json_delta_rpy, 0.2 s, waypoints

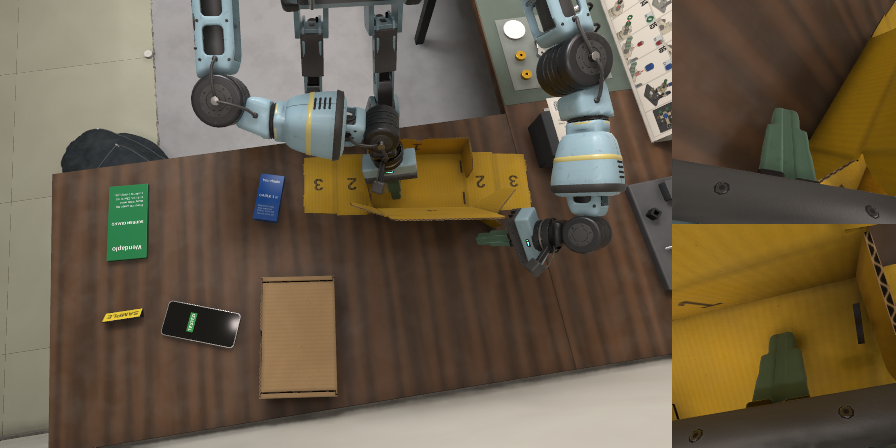R 477 62 17, 32 23 -92, -3 -97 -25, 0. L 604 237 42, -18 -68 -71, -76 -37 54, 0. Base. Camera 810 -111 1008, -26 3 -96, 8 100 1

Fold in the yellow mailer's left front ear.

{"right": {"position": {"x": -1.0, "y": 0.2, "z": -12.9}, "rotation": {"roll": -0.3, "pitch": 0.6, "yaw": 0.0}}, "left": {"position": {"x": 1.2, "y": 0.9, "z": -1.4}, "rotation": {"roll": 0.0, "pitch": 0.1, "yaw": 0.0}}}
